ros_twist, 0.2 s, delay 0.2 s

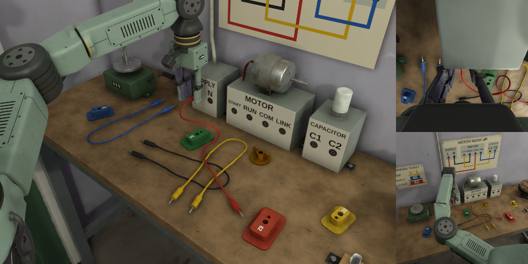R 745 325 66, 2 0 -100, 29 -96 0, 30. Base. Camera 333 -355 549, 42 67 -61, 83 -55 -3

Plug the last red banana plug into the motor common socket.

twist: {linear: {x: -0.057, y: -0.085, z: 0.131}, angular: {x: 0.00, y: 0.01, z: 0.95}}
gripper: {position: 0.030}
cmd_vel: {linear: {x: 0.000, y: 0.000}, angular: {z: 0.00}}
